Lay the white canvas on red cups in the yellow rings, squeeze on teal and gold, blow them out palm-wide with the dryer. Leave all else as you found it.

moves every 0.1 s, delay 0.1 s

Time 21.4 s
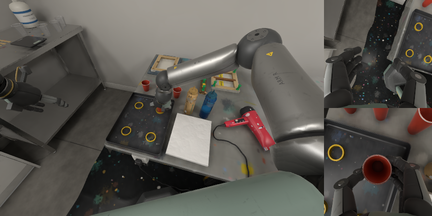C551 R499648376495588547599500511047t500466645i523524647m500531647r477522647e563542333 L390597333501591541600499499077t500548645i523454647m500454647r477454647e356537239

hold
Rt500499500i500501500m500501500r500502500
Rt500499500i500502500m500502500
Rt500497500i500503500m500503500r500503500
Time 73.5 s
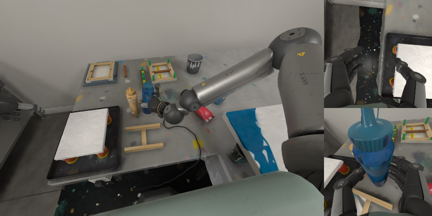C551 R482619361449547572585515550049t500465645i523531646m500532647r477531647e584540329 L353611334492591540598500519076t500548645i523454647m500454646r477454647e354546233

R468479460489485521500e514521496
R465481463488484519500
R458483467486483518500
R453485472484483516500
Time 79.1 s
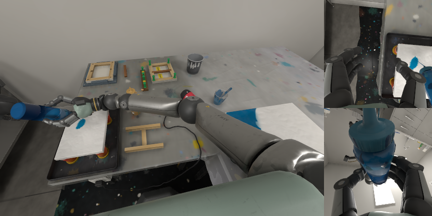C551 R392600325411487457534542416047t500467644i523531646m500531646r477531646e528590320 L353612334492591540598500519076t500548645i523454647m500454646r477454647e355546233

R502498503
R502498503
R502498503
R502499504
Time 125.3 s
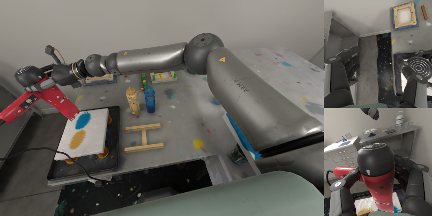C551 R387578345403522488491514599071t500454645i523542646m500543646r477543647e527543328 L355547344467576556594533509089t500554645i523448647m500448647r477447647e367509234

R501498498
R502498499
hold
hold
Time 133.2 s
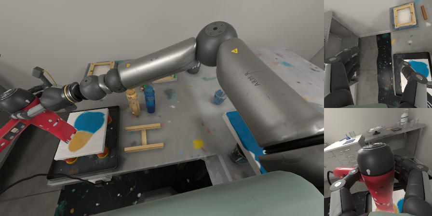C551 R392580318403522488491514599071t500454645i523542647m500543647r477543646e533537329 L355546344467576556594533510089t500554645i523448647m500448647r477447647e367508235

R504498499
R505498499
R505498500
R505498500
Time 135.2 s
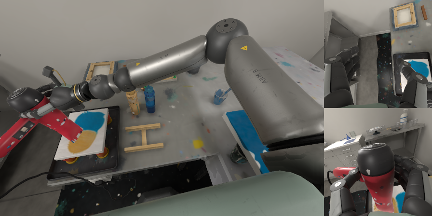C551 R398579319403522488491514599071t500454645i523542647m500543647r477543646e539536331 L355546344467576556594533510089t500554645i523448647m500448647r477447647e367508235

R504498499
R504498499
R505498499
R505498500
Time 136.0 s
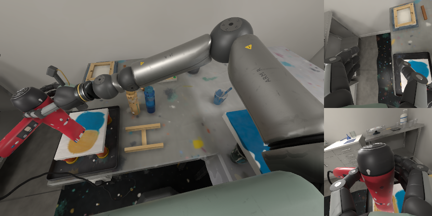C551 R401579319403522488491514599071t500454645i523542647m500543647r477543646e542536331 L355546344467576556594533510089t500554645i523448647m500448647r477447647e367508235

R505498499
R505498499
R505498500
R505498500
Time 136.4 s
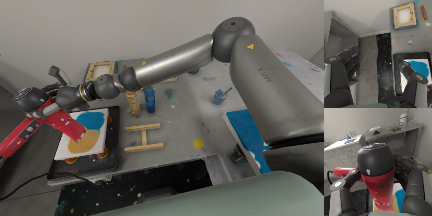C551 R402579319403522488491514599071t500454645i523542647m500543647r477543646e543535331 L355546344467576556594533510089t500554645i523448647m500448647r477447647e367508235

Re498496499
hold
hold
hold
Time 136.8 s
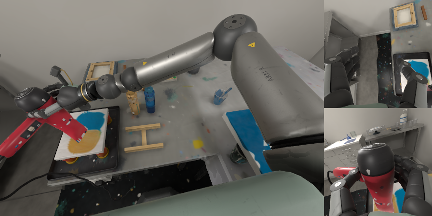C551 R403579319403522488491514599071t500454645i523542647m500543647r477543646e543534331 L355546344467576556594533510089t500554645i523448647m500448647r477447647e367508235

hold
hold
hold
R502485499
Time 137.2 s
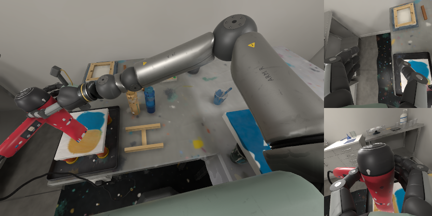C551 R403579319403522488491514599071t500454645i523542647m500543647r477543646e543534331 L355547344467576556594533510089t500554645i523448647m500448647r477447647e367508235

R504473501499501499500 L504499499
R514468508498503497500 L515501499
R525470516496505494500 L529504500
R536483524495507492500 L542507501500500500500
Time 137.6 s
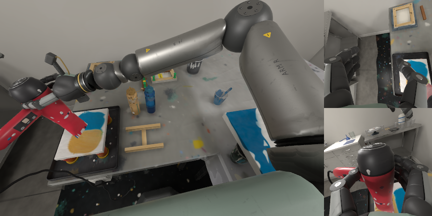C551 R407570322404526491495516599071t500454645i523542647m500543647r477543646e547528330 L359547345468576556594533510089t500554645i523448647m500448647r477447647e367508235

R541499527494508491500 L551509501
R542508529493509490500 L554510502499500499500e513486516
R541509529494509490500 L553511502e516483518
R541509528494510489500 L553511501e518483521
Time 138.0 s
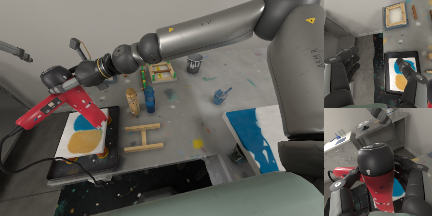C551 R424570334408538500510524596071t500454645i523542647m500543647r477543646e561520328 L380552346468577556594533510089t500554645i523448647m500448647r477447647e370504240

R540508527494509489500 L553511501e520484523
R540509528494509490500 L554511501e523484526
R541509529494509490500 L553510501499500499500e525484527
R541509529494509490500 L553510502e529483527
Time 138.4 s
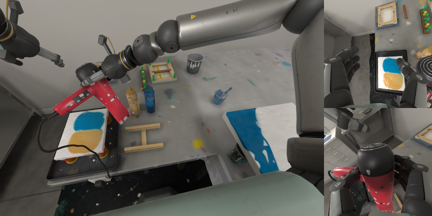C551 R441575347415553509528529591071t500454645i523542647m500543647r477543646e572516324 L403557347468577555594532510089t500554645i523448647m500448647r477447647e379496249

R540509529494510490500 L553510502e537478523
R540509528493510489500 L553511501e541480522
R540508527494509489500 L552510500e539486525
R540508528494509490500 L552510501499501499500e538492527
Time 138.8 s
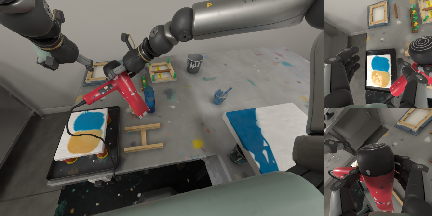C551 R459580360427566515546532583071t500454645i523542647m500543647r477543646e579512321 L425562348468577555594532510089t500554645i523448647m500448647r477447647e395487259

R539509529494509490500 L552511502e544490523
R539510529494509489500 L552512503e550489519
R538508527494509490500 L552512504e549495521
R531506521495507492500 L549514507e544504525
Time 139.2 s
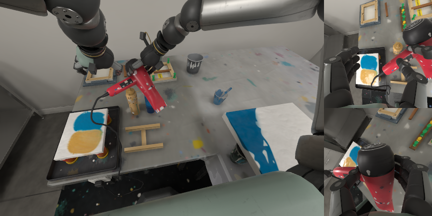C551 R476585373440578518561530573071t500454645i523542647m500543647r477543647e582510318 L448567349469578554594532509089t500554645i523448647m500448647r477447647e414482268

R523504516496506494500 L545516511e542509526
R511501508498503497500 L534514512
R503499501 L525511509500500499500
L513506504
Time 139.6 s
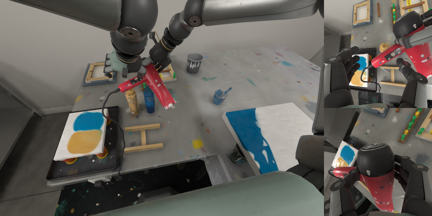C551 R485587379447583519568529568071t500454645i523542647m500543647r477543647e581509318 L466574354469578554594532509089t500554645i523448647m500448647r477447647e432484278

hold
hold
hold
hold
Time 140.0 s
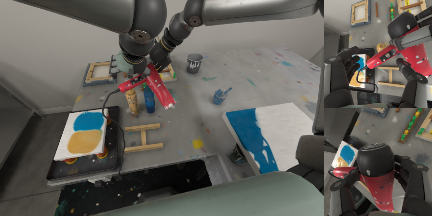C551 R485587379447583519568528568071t500454645i523542647m500543647r477543647e581509318 L468575355469578554595531509089t500554645i523448647m500448647r477447647e435486280

hold
hold
hold
hold
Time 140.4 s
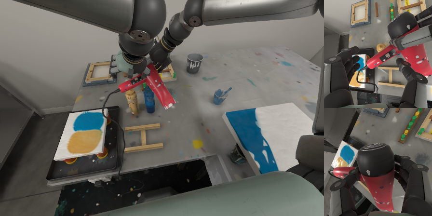C551 R485587379447583519568528568071t500454645i523542647m500543647r477543647e581509318 L468575355469578554595531509089t500554645i523448647m500448647r477447647e435486280

hold
R498498498 L497499498
L496499498
R498498499
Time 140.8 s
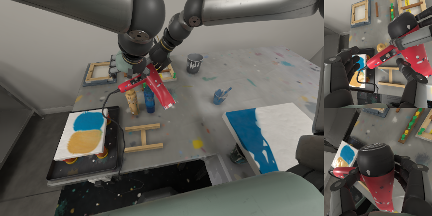C551 R484587379447583519568528568071t500454645i523542647m500543647r477543647e581509318 L467575355469578554595531509089t500554645i523448647m500448647r477447647e434486280

hold
hold
hold
L496501506499500500500
L493503514
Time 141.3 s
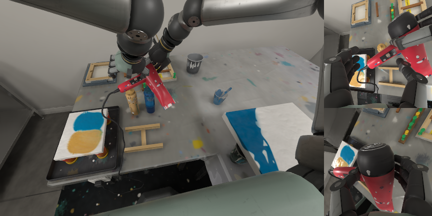C551 R484587379447583519568528568071t500454645i523542647m500543647r477543647e581509318 L467575355469578554595531509089t500554645i523448647m500448647r477447647e434486280

L492507514
L493510509
L494511505
L494509503
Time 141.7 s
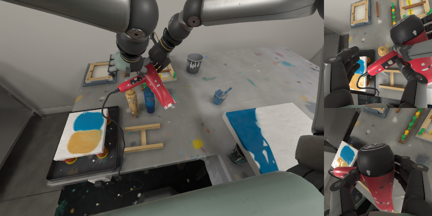C551 R484587379447583519568528568071t500454645i523542647m500543647r477543647e581509318 L464578360469579553595531508089t500554645i523448647m500448647r477447647e433489283

L493506498
R500497498499500500500 L492503494
L490501492500499500500
L490500492
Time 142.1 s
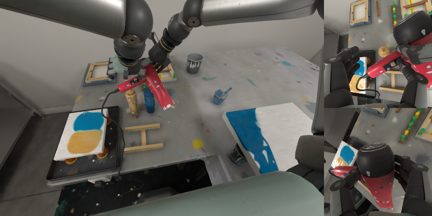C551 R484587379447583519568528568071t500454645i523542647m500543647r477543647e581509318 L462581361470579553595531508091t500556645i523448647m500448647r477447647e431490284

L490500492
L490500491t500495500
L489500490
L490500491t500493501
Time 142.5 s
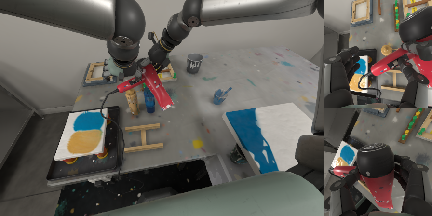C551 R484587378447583519568528568071t500453645i523541646m500542647r477542647e580509318 L458581358470579553595530509093t500559644i523448647m500448647r477447647e427489282

L494500494
L497499495t500493501
L503493494t500492501
L507486490t500491501e507492493
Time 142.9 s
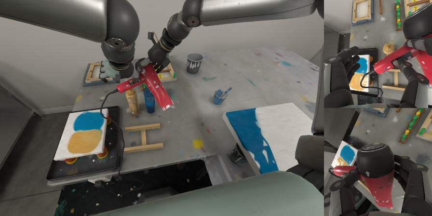C551 R483587378447583519568528568071t500453645i523541647m500542647r477542647e580509318 L456581356470579553595530510093t500558645i523448647m500448647r477447647e426489281

L509483484e507489489
L509484481t500499500
L505490487t500503500
L501496495
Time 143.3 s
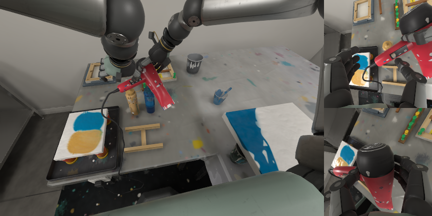C551 R484587379447583519568528568071t500453645i523541647m500542647r477542647e581509318 L460575351469579553595531509085t500551645i523448647m500448647r477447647e427484277

R499499499
hold
hold
hold
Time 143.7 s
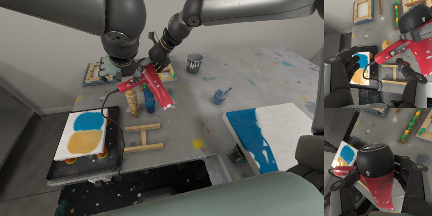C551 R484587379447583519568528568071t500453645i523541647m500542647r477542647e581509318 L460575350469579553595531509088t500554645i523448647m500448647r477447647e428484276

hold
hold
hold
hold
hold
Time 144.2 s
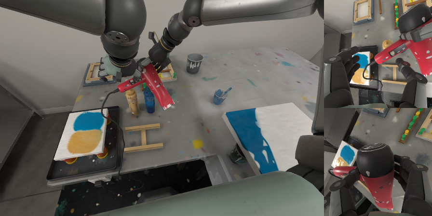C551 R484587379447583519568528568071t500453645i523541647m500542647r477542647e581509318 L460575350469579553595531509088t500554645i523448647m500448647r477447647e428484276

L501500499
hold
L500499498
hold
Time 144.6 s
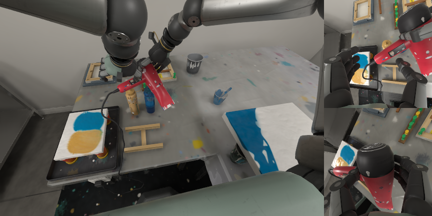C551 R484587379447583519568528568071t500453645i523541647m500542647r477542647e581509318 L461575350469579553595531509088t500554645i523448647m500448647r477447647e428484277

hold
R509501489499499500500 L489493493
R519505480498497499500e521508497 L477486487
R527508471498495498500e529510494 L465483482
R531510466498494498500e531507489 L456484480
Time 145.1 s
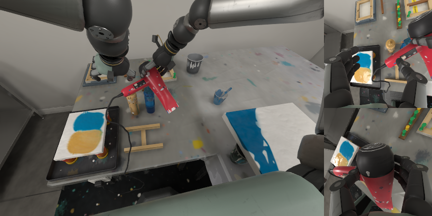C551 R489589373447583516566528569071t500453645i523541647m500542647r477542647e586510317 L454571347469579553595531509088t500554645i523448647m500448647r477447647e423482273

R534513465497494498500e532508487 L450487482
R535514468496495497500e532515489 L451492485
R541519476495496495500e528516490 L457496489
R542521487495498494500e520513492 L469497492
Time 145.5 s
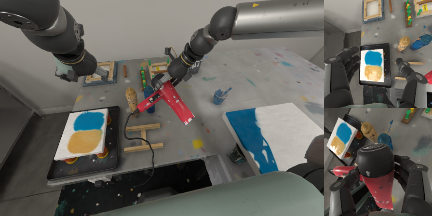C551 R505596359449586509562528574071t500453645i523541647m500542647r477542647e601515312 L433567340469579553595530509088t500554645i523448647m500448647r477447647e404482261

R541523502494500493500e510514500 L484498495
R539524516493503491500e499512508 L495498497
R533523528493505490500e485505514
R529522535494506490500e475501518
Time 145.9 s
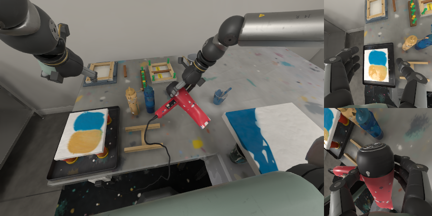C551 R522607362459591503566527570071t500453645i523541647m500542647r477542647e607521310 L427566339469579553595531509088t500554645i523448647m500448647r477447647e396484256

R525520538495507490500e470501520
R523518539495507491500e467503521
R524520539495507491500
R523520538495507491500
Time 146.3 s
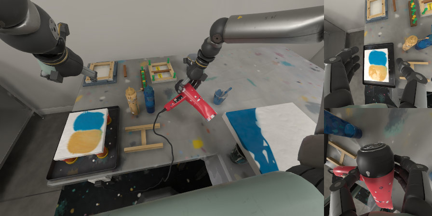C551 R534616379472596499576523561071t500453645i523541647m500542647r477542647e596522318 L427566339469579553595531509088t500554645i523448647m500448647r477447647e397484256

R519521530496506492500
R514522522497504494500
R510523515498503496500
R508524511499503497500
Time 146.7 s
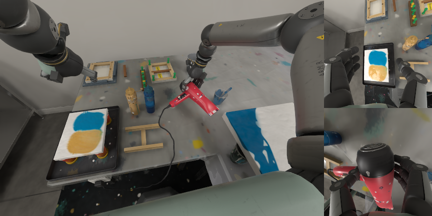C551 R542627392481598495582518554071t500453645i523541647m500542647r477542647e581527326 L427566338469579553595531509088t500554645i523448647m500448647r477447647e397484256

R507525508499502498500
R506526506499502498500
R505526506499502498500
R504523505
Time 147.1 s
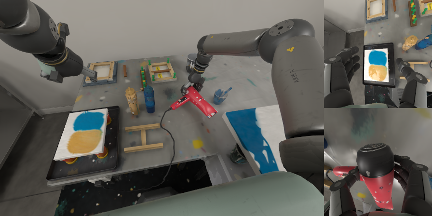C551 R545639396485599494585516551071t500453645i523541647m500542647r477542647e575536330 L427566338469579553595531509088t500554645i523448647m500448647r477447647e397484256

R503517503499501499500
R501511500
R500508499
R501508498501500499500t500526497i500486499m500486499r500486498
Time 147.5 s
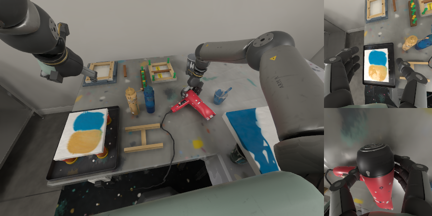C551 R546647398486599493585516550071t500453645i523541647m500542647r477542647e571543332 L427566338469579553595531509088t500554645i523448647m500448647r477447647e397484256

R501505498t500509500i500495500m500495500r500495500
R500500499t500499500i500501500m500501500r500501500
hold
Ri500501500m500501500r500501500
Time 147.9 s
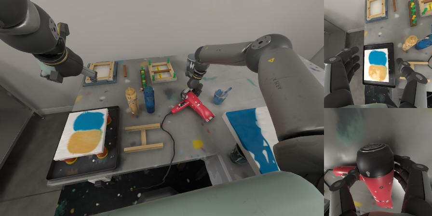C551 R546649398486599494585515551074t500451645i523542647m500543647r477543647e571545332 L427566338469579553595531509088t500554645i523448647m500448647r477447647e397484256

Rt500499500i500501500
Rt500498500i500503500m500503500r500503500
Rt500494500i500509500m500508500r500508500
Rt500492500i500510500m500509500r500509500
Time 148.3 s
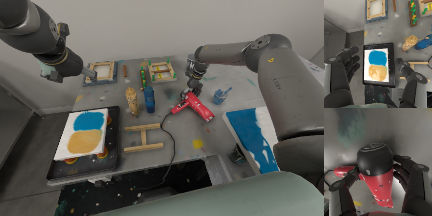C551 R546649398486599494585515550078t500449645i523544647m500545647r477545647e571545332 L427566339469579553595531509088t500554645i523448647m500448647r477447647e397484256

Ri500507500
Rt500498500
Rt500501500r500501500
Rt500502500
hold
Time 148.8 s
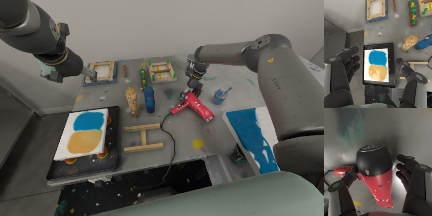C551 R546649398487599494585515550091t500444645i523552647m500553647r477553647e571545332 L427566339469579553595531509088t500554645i523448647m500448647r477447647e397484256

hold
hold
R502487499t500496500i500504500m500504500r500504500
R503474500t500495500i500506500m500505500r500505500
R504468500500501500500
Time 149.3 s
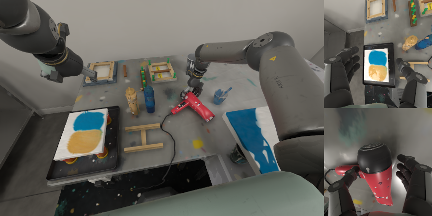C551 R546645398486599494585515550093t500444645i523554647m500555647r477555647e571543332 L427566338469579553595531509088t500554645i523448647m500448647r477447647e397484256

R504466498500502500500
R505462496500504500500
R505457492500507500500
R505453488500511500500
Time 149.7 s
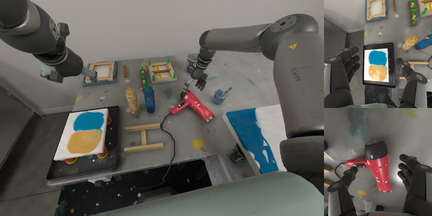C551 R548630397486599495588515546099t500441645i523558647m500557647r477558647e575534330 L427566338469579553595531509088t500554645i523448647m500448647r477447647e397484256

R504451486500513500500e520479488
R503459487499511500500
R503469490499509500500
R501483495
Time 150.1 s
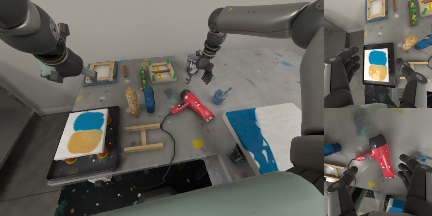C551 R550612392485599498594515531099t500441645i523558647m500557647r477558647e584524324 L427566339469579553595531509088t500554645i523448647m500448647r477447647e397484256

R500494498
hold
hold
hold
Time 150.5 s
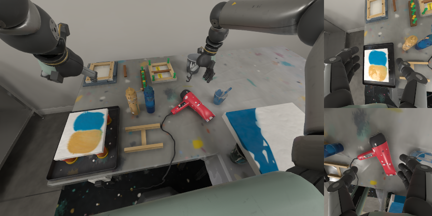C551 R550609392485599497595515528099t500441645i523558647m500557647r477558647e585521323 L427566339469579553595531509088t500554645i523448647m500448647r477447647e397484256

hold
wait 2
B496500500
B485500500
B469500500
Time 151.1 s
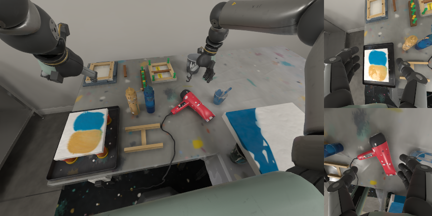C551 R550609392485599497595515528099t500441645i523558647m500557647r477558647e585521322 L427566338469579553595531509088t500554645i523448647m500448647r477447647e397484256

B455500500
B447500500
B444500500
B448500499
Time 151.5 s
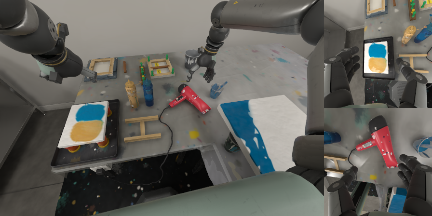C551 R550609391485599498595515528099t500441645i523558647m500557647r477558647e586521322 L427566337469579553595531509088t500554645i523448647m500448647r477447647e397484255

B459500499
B473500500
B488500500
hold
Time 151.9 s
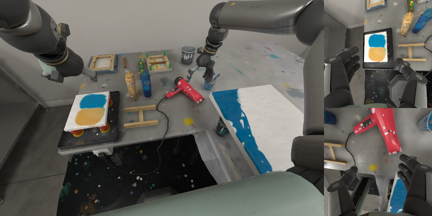C551 R550609393485599498595515528099t500441645i523558647m500557647r477558647e584522325 L427566340469579553595531509088t500554645i523448647m500448647r477447647e397484259

hold
hold
hold
hold
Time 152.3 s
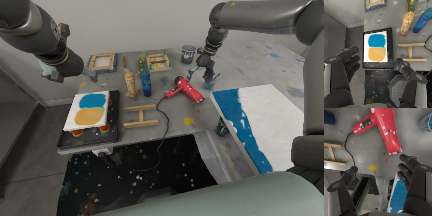C551 R550610392485599497595515528099t500441645i523558647m500557647r477558647e585522322 L427567339469579553595531509088t500554645i523448647m500448647r477447647e397484255

hold
hold
hold
hold
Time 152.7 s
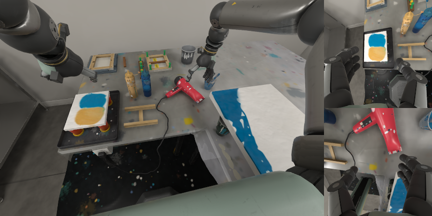C551 R550609392485599498595515528099t500441645i523558647m500557647r477558647e585522323 L427566339469579553595531509088t500554645i523448647m500448647r477447647e397484256

hold
hold
hold
hold
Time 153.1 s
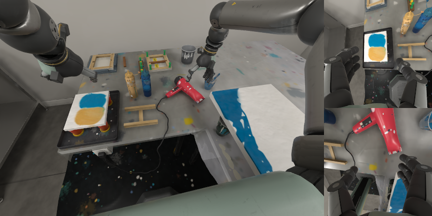C551 R550609392485599497595515528099t500441645i523558647m500557647r477558647e585521323 L427566339469579553595531509088t500554645i523448647m500448647r477447647e397484256

hold
hold
hold
hold
